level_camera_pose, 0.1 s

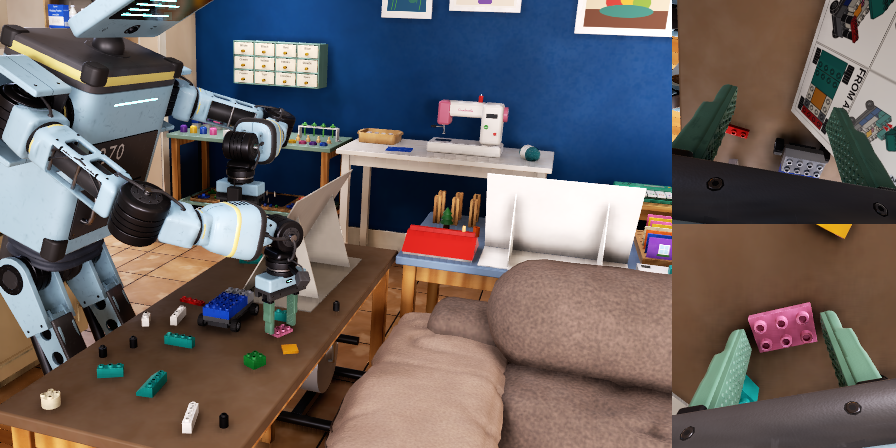R -99 634 1399, 0 100 0, -65 0 -76, 55. L -221 497 1662, -1 100 0, 95 0 -31, 70. Base. Camera 655, 1 28 96, 100 -4 0
R475658600500600500435500424055 L445624666499600500595500469070 B500500500

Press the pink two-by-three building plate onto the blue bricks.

R475659600500600500435500424055
